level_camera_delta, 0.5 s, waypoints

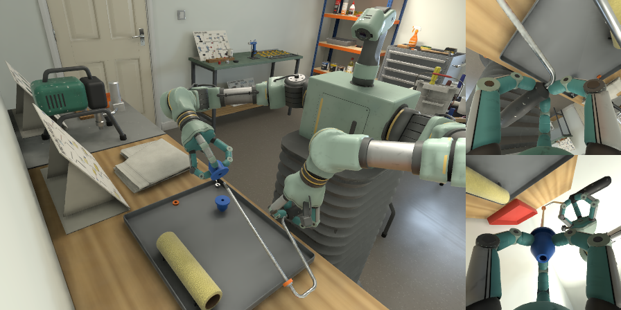R -15 398 607, 53 46 -71, 65 -76 0, 32, tips 0 -24 132, 20 11 132, -22 12 132. L 163 484 549, -17 95 26, -92 -6 -39, 23, tips 0 17 129, 21 -10 132, -16 -6 131. Base. Camera 654, 3 50 87, 100 -6 0

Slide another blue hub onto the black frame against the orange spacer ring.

R511515480498499499485t500504498i495496497m507496496 L500499500500500500485t500496499i477509482m521500487 B500500500
